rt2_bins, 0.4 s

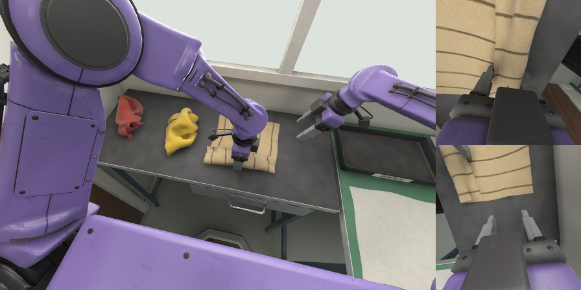R 525 -183 886, 1 37 -93, 100 -2 0, 56. L 412 4 819, 0 0 -100, -100 1 0, 60. Base. Head 12 58. Camera 118 14 1359, 52 11 -85, 21 -98 0

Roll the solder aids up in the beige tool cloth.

0 128 129 128 128 128 128 110 132 130 157 130 128 126 101 128 128 128 128 128
